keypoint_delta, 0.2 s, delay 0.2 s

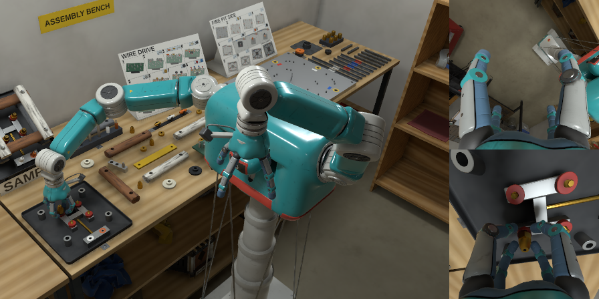R -483 1195 1149, 0 100 0, -17 0 -99, 33, tips 0 -23 123, 23 0 123, 0 24 123, -23 0 123. L 85 664 758, 0 100 0, -72 0 69, 126, tips 0 73 123, 73 0 123, 0 -73 123, -73 0 123. Base. Camera 1240, 4 62 79, 100 -6 0

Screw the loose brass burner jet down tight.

R500499499461500496539500502t500500500i501500500m500500500r500500500 L500500500 B500500500
